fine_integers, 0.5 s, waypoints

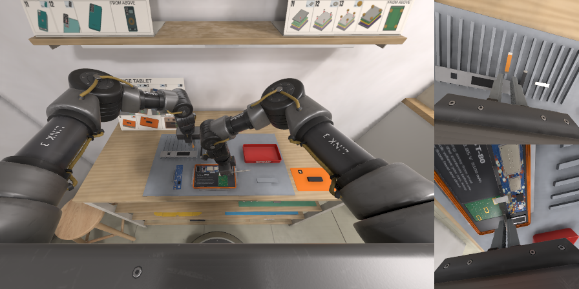R 454 -62 34, 2 -28 -96, 100 1 1, 5. L 606 134 63, 13 0 -99, 0 -100 0, 17. Base. Head 0 52. Camera 125 -1 670, 61 0 -79, 0 -100 0
45377,-6176,3351,20508,20690,-2844,544,60587,13446,6345,-31321,-66,-2069,1677,0,0,0,-1,9084

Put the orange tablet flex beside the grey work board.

45206,-5858,3370,19163,20004,-437,10,60603,13484,6418,-31322,-75,-2046,1677,1,-1,1,-5,9082
